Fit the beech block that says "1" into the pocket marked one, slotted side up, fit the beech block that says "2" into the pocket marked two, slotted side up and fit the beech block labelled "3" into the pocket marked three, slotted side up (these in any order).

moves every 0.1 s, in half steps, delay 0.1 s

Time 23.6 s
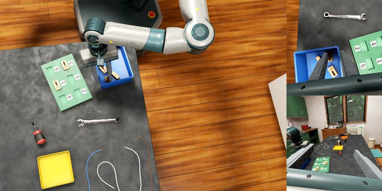C574 R397751399542507410411524461128e389806517 L495802349511594467405500469040e572732368

L529462512
L532496512503500500500
L526512509
L515510505
hold
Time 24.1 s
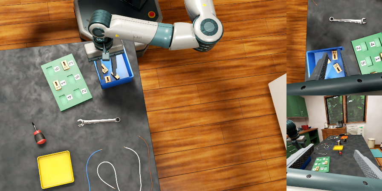C574 R397751400542507410411524461128e389806517 L500794350511594468405500469040e577727368

hold
hold
hold
L501498502500500500488
hold
hold
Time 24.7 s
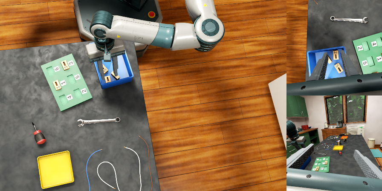C574 R397751400542507410411524461128e389806517 L500795350511594468405501469028e578728369

hold
L500514500500502503500
L500542500502506506500
L500568497506508510500
L499580496506508513500
L502576496505506512500
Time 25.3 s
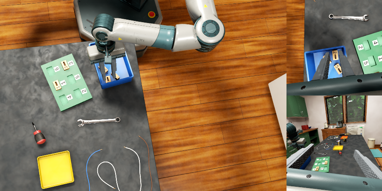C574 R397751400542507410411524461128e389806517 L500802350507595470404498472028e581733370

L502564499504504507500
L501544502503502500500
L503524503502502493500
L504508505502500490500
hold
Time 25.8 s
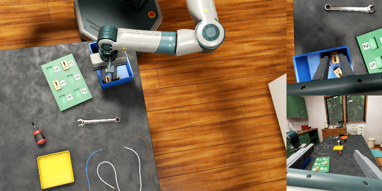C574 R397751400542507410411524461128e389806517 L500813349505596472403497475028e581737370

hold
hold
hold
L501498502
L501498502500500500488
hold
